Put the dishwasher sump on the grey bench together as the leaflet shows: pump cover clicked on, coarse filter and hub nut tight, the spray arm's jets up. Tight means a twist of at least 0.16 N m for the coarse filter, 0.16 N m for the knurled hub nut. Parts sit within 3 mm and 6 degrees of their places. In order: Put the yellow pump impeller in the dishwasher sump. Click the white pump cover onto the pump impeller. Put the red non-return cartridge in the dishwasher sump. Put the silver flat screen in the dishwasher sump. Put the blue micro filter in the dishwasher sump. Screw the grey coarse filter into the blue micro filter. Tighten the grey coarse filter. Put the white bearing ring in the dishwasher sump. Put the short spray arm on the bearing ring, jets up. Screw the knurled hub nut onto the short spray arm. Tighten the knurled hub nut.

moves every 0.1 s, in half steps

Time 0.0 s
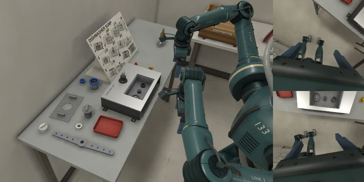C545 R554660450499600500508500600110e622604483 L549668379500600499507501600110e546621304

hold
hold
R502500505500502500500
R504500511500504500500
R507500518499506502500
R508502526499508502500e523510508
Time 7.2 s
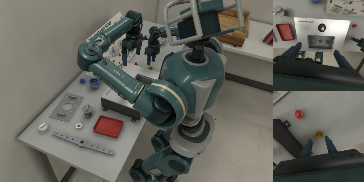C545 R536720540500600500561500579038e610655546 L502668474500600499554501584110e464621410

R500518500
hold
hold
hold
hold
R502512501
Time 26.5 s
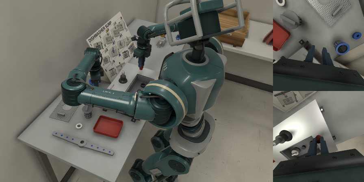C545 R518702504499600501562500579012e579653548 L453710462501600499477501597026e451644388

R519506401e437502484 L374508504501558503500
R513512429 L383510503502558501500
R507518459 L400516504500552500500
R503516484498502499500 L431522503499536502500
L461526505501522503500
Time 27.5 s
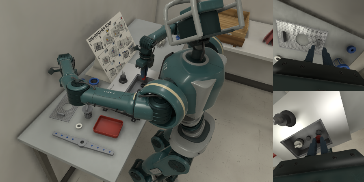C545 R521705488500600500562500578012e569655545 L422721462500600499526501597026e453652395

L500506500
hold
hold
R500514500
R503530499
R503540499
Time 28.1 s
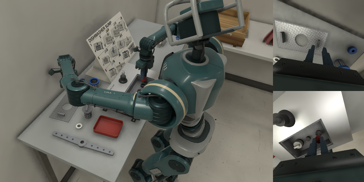C545 R521707487500600500562500578012e569657545 L422722462500600499525501597026e453652395

R502542501
R500534500
R500524500
R500512500
hold
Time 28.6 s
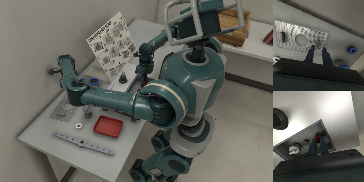C545 R521716487500600500562500578012e570661545 L422722462500600499526501597026e453652395

hold
hold
R498506499
R498512499
R500516500
R500514500
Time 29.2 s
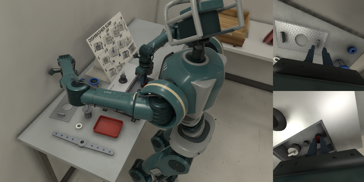C545 R521718487500600500562500578012e570662545 L422722462500600499525501597026e453652395

hold
R500502500
hold
hold
R500502500500500500510
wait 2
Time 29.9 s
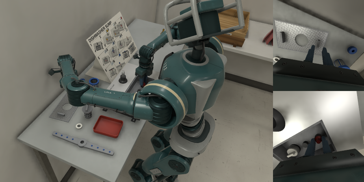C545 R521719487500600500562500578022e570662544 L422722462500600499525501597026e453652395

hold
R500486500 L498508499
R500462500 L499522497
R499446502 L499530497
R500444500 L498528499
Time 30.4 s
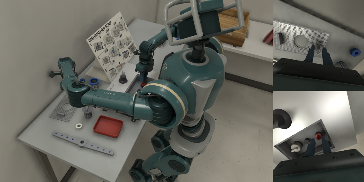C545 R521711488500600500562500578022e569659545 L422726462500600499526501597026e453654396

R502458501 L500524500
R500480500 L500524500
L500518500
R500500500
hold
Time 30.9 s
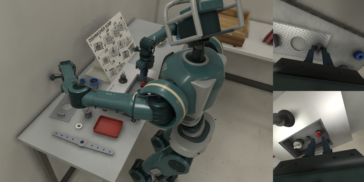C545 R521707487500600500562500578022e569656545 L422731462500600499526501597026e454657396

L500500500500500500474
hold
hold
hold
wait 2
L500498500
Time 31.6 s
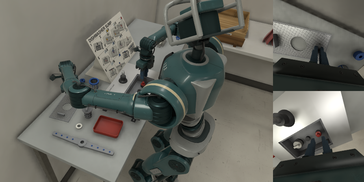C545 R521707487500600500562500578022e569656545 L422731462500600499526501597007e454657397

L500484500
L500470500
L500464500
L500470500
L500482500
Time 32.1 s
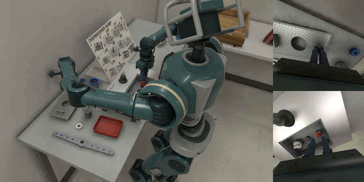C545 R521707487500600500562500578022e569656545 L422724462500600500526500597007e453654395

hold
hold
hold
R502496525 L503468499
R503494554 L509434500
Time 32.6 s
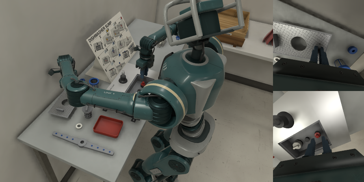C545 R521707489500600500562500578022e571656546 L422722462500600499526500597007e453652395

R505490579 L535406500499502502500
R506490590 L565404500e495442472
R506488596e572482510 L596418500498504499500e498444469
R508488597e567482505 L617440501499506497500
R506488596 L628458501498506499500
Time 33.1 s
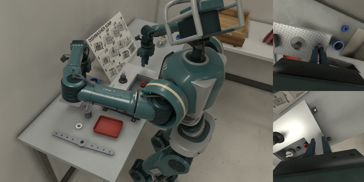C545 R523703515500600499562500578022e589653549 L444699462499600499529501596007e451639388

R506492592 L631464505500506500500
R506494577 L632468512
R505492559 L631466520499506497500
R503494532 L631468529499506497500
L627468538498506499500
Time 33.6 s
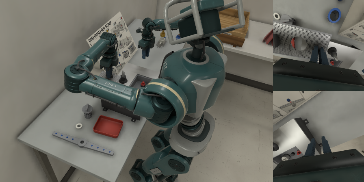C545 R525702530500600500562500578022e597651548 L478690467499600499533501594007e453633394

R500500500 L624468546498506499500
L621468553501506498500
L617472558501506498500
L611480560500506500500
L591500551500504500500
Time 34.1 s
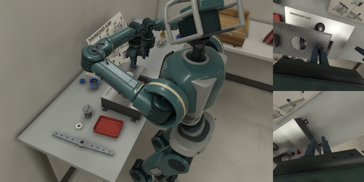C545 R525702530500600500562500578022e597651548 L508684481499600499538501592007e465628417

L566516538500504500500
R498500499 L541526522
L527526514
L518528510
L514530508
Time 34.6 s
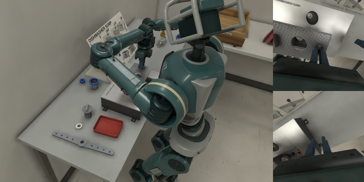C545 R525702530500600500562500578022e597651548 L517690486499600499539501592007e472630427

L508532506
L507532503
L505532502
L503534503
L502534501e500512500
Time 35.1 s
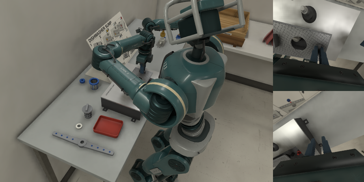C545 R525702530500600500562500578022e597651548 L519699487499600499539501592007e473635429

Re500500500 L500534500e502508501
L500532500500500500500e501514503
L502530501e499514502
L500520500
hold
